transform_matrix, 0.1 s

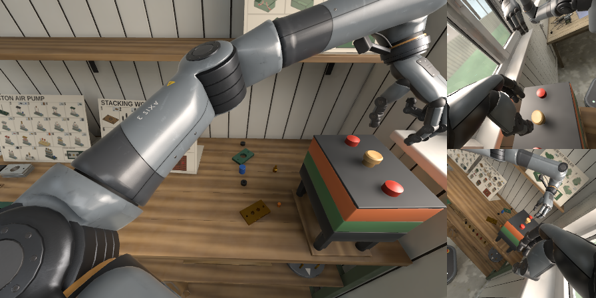R 291 -320 439, 1 0 -100, 77 64 1, 24, tips 16 26 124, 25 67 124, 6 67 125, -13 40 66. L 572 -112 392, 1 -2 -100, 42 91 -1, 51, tips 16 -13 124, 27 -80 124, 6 -80 124, -13 -40 66. Base. Head 30 42. Camera 123 42 617, 64 37 -67, 50 -87 0
right matrix: -0.640 0.769 0.005 0.291 0.769 0.640 0.004 -0.320 0.000 0.007 -1.000 0.439; gripper: 0.024; thumb: 0.016 0.026 0.124; index: 0.025 0.067 0.124; middle: 0.006 0.067 0.125; ring: -0.013 0.040 0.066
left matrix: -0.909 0.416 0.007 0.572 0.415 0.909 -0.020 -0.112 -0.015 -0.015 -1.000 0.392; gripper: 0.051; thumb: 0.016 -0.013 0.124; index: 0.027 -0.080 0.124; middle: 0.006 -0.080 0.124; ring: -0.013 -0.040 0.066
base: 0.000 0.000 0.000
head: 0.522 0.733

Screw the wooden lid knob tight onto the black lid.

done
